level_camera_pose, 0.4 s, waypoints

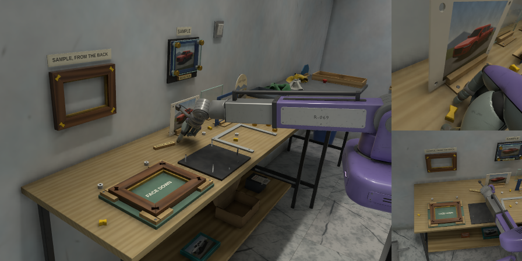R -32 564 1321, -45 89 5, 18 4 98, 17, tips 15 23 122, 15 73 123, 6 36 87, -9 31 78, -18 32 70. Base. Camera 578, 2 37 93, 100 -6 0
R492641580455589505518504598017t500500500i500500500m500500500r500500500l500500500 B500500500

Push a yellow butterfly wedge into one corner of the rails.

R492641580455589505518504598008t500506500i501490499r500500499l501500500
